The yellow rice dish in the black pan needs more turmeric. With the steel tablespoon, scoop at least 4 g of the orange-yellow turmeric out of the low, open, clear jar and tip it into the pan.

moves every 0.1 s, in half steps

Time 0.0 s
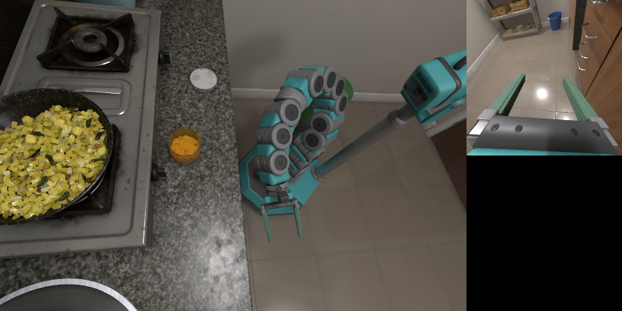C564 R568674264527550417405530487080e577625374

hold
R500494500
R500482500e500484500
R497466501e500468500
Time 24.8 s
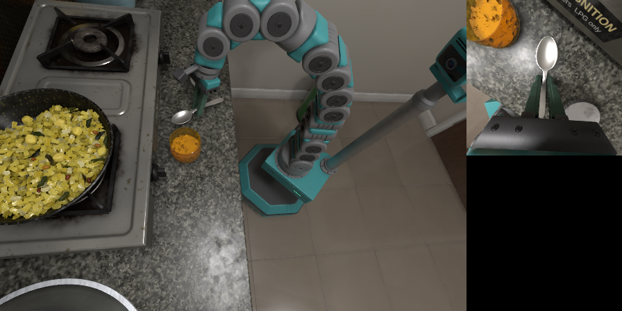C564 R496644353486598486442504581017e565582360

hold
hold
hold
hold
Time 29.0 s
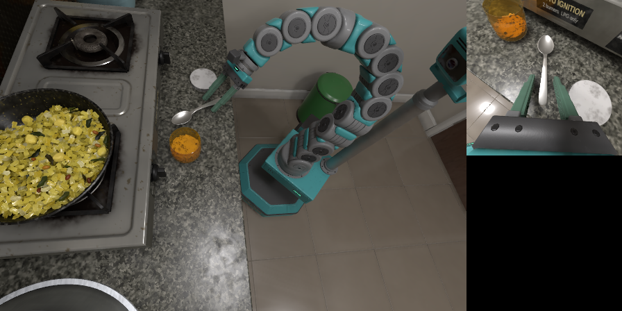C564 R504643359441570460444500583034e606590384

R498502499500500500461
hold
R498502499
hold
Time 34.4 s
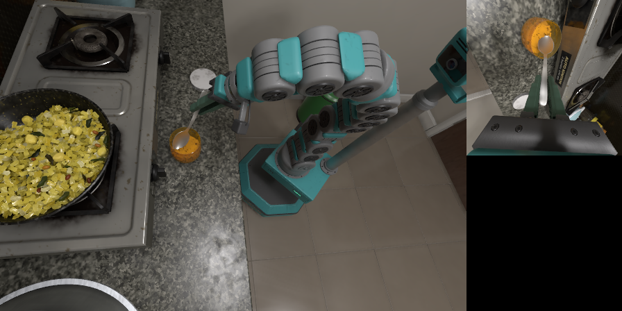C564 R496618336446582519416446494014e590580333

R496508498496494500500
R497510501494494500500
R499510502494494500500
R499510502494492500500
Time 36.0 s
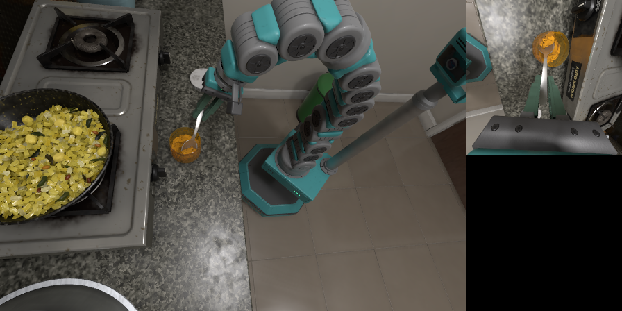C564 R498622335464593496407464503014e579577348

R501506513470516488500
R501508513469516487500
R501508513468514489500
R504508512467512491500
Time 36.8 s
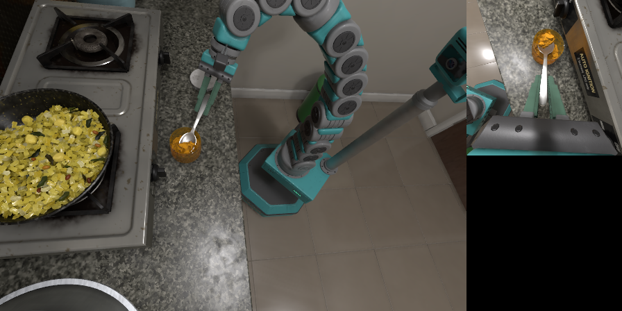C564 R499625340472585456407487533014e577581374

R516486504473516498500
R512486503480514496500
R508492501488508497500
R504496500494504500500
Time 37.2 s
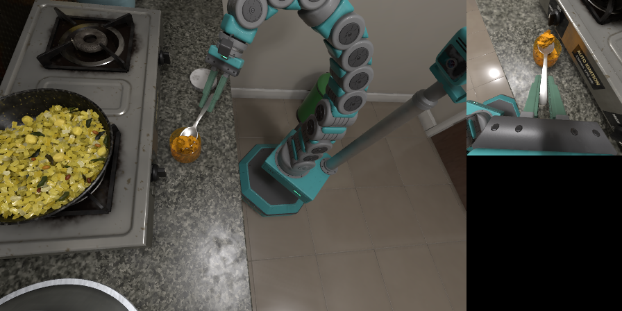C564 R502623341469578446410495544014e582582381

hold
hold
hold
hold
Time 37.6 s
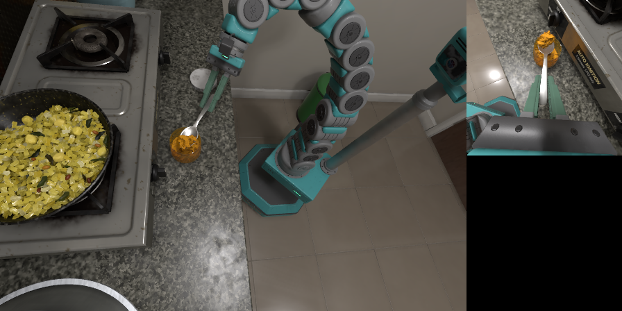C564 R502623341469578445411495544014e583582381

hold
hold
R501498498
hold
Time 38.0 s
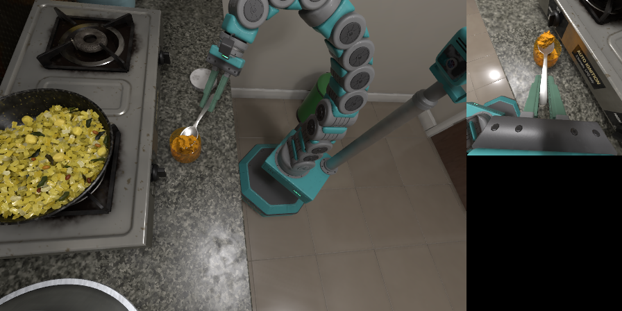C564 R502622341469578445411495544014e583582381

hold
hold
R496494498499502502500
R493488497497504501500
R489480495495506502500
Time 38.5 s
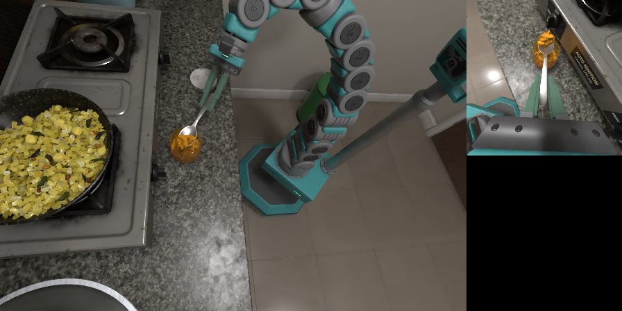C564 R502621340467577445411495546014e583582381

R485472494495508502500
R480460492492510503500
R474450489490512504500
R469442487487516505500
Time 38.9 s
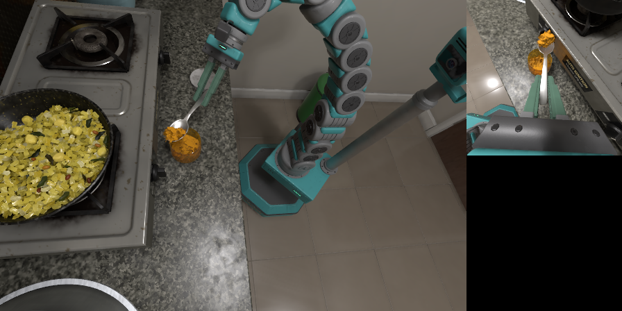C564 R497613339462573444415496552014e581581380

R462438482486518507500
R456442480488518508500
R453446478491518507500
R448454474494518508500
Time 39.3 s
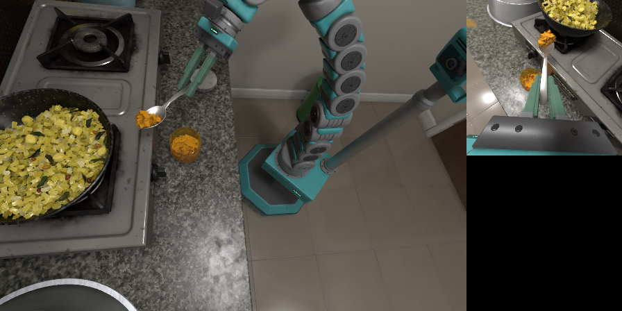C564 R488600335451567444423497564014e577579375

R443462470500518511500
R437470468504518510500
R433478464508518512500
R432482466512518513500
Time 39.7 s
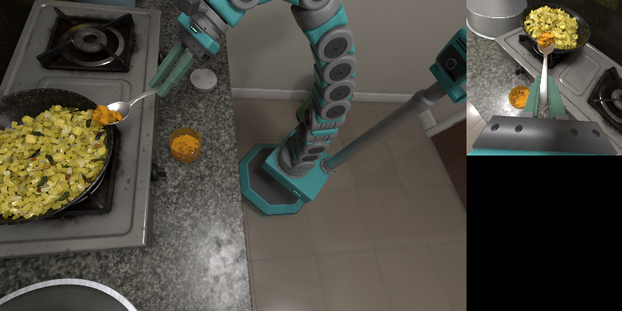C564 R474593328440565453432490573014e569579365

R437484470514516512500
R443490475519512512500
R454488481522508515500
R465490486524504514500
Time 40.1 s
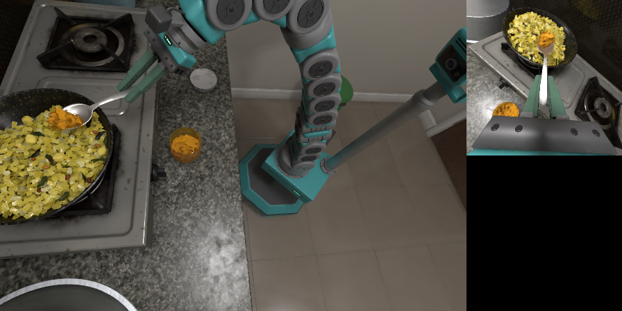C564 R462590322430564468441473576014e560580353

R471490492528502516500
R479488498531500515500
R487488499533498515500
R489488500534498516500
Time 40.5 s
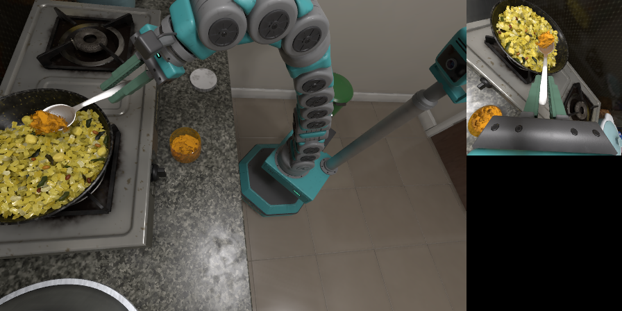C564 R456588321423561483446450567014e557582344

R490488498535498514500
R489486500535496514500
R489486500533496515500
R491486496533496515500
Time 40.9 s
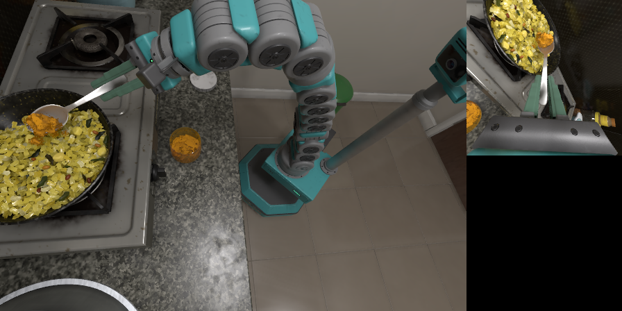C564 R454586320417555496451429550014e559583337

R491488496535498514500
R491488496535498514500
R492488494533496515500
R492488494533496515500
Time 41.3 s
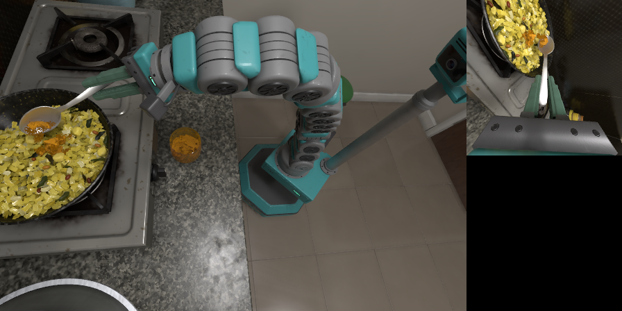C564 R451584319411545508459413528014e562585330

R492488493533496514500
R493490495531498513500
R494488493527498513500
R497490497520498510500
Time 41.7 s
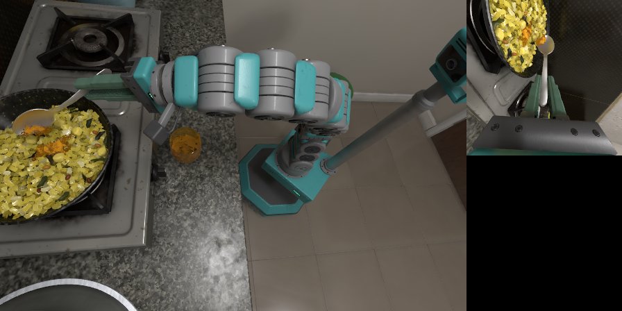C564 R450581317407533515467406506014e565588323

R495496496517498507500
R496498498511498505500
R498496499507500503500
hold
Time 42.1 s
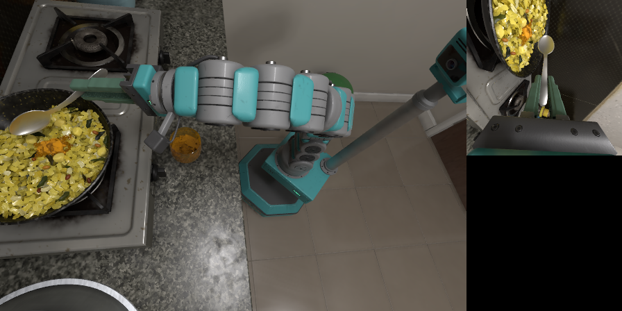C564 R449581316406528517471404496014e566589321

hold
hold
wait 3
R503498503
hold
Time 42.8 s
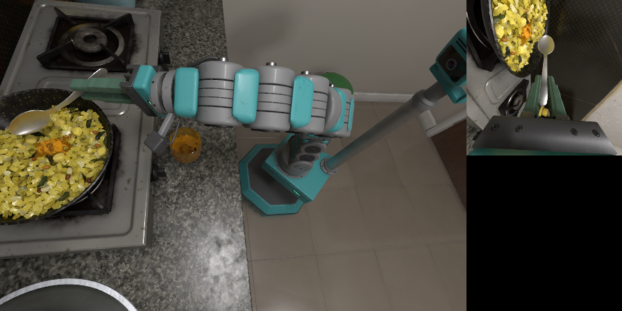C564 R449581316406528518471404496014e567589321

hold
hold
R507496505
R517496507499498497500
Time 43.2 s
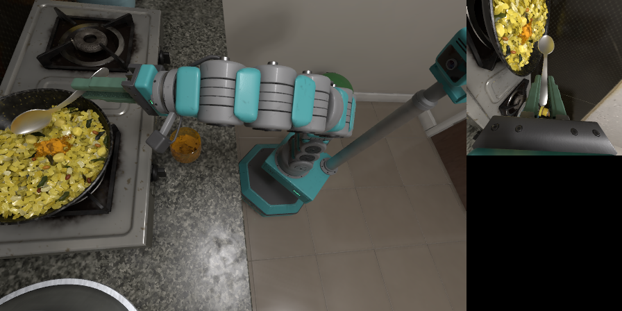C564 R450581316406528517471404496014e567589321

R531494513500498494500
R543492517501500492500
R556492523500500489500
R567492525500500485500
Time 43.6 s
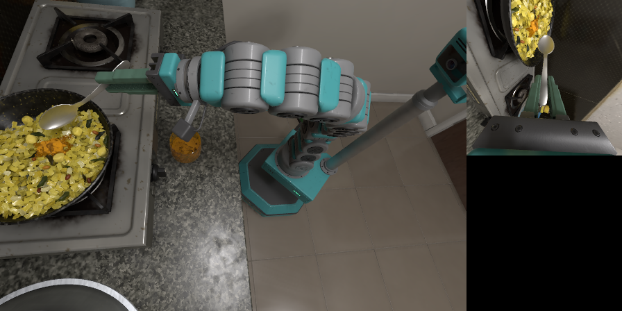C564 R460579320407534516465407495014e575585323

R580490533501500481500
R583488534501500481500
R583496534500500478500
R577504534500500478500
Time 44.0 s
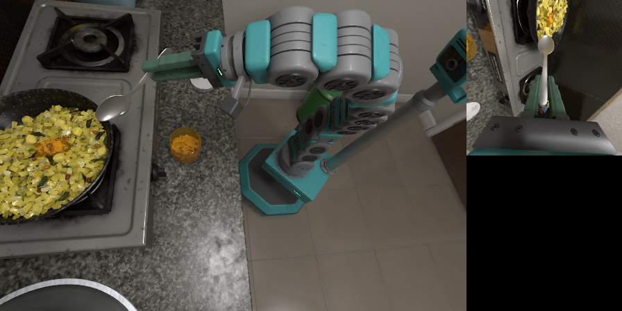C564 R478578327413547516452413494014e586579329

R566516529501500477500
R558528528502500475500
R546538525500498474500
R538548522500498474500
